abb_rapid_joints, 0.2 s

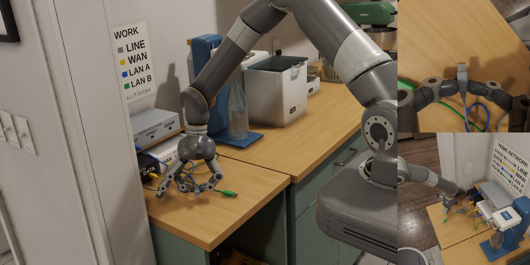R joints 18 45 27 102 -21 47 -49, 593 89 38, -6 22 -97, 70 71 12, 10, tips 0 -19 157, 30 107 170, 0 14 159, -30 106 170. Torso joints 846. Base. Camera -203 773 662, 68 -62 -38, -70 -71 -10
MoveAbsJ [18.2,44.5,27.2,102.1,-20.9,46.9,-49.3], vmax, fine, tool0;
g_MoveTo 10.1;
Set_thumb [0.0,-19.0,157.2];
Set_index [30.3,106.7,170.3];
Set_middle [0.0,14.5,159.3];
Set_ring [-30.3,106.3,170.5];
Set_torso [846.2];
Set_base [0.0,0.0,0.0];

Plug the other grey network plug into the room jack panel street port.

MoveAbsJ [18.3,43.9,27.4,101.8,-20.9,48.1,-49.6], vmax, fine, tool0;
g_MoveTo 0.0;
Set_thumb [0.0,-14.2,154.8];
Set_index [30.3,99.2,174.9];
Set_middle [0.0,7.7,156.1];
Set_ring [-30.3,98.3,175.0];
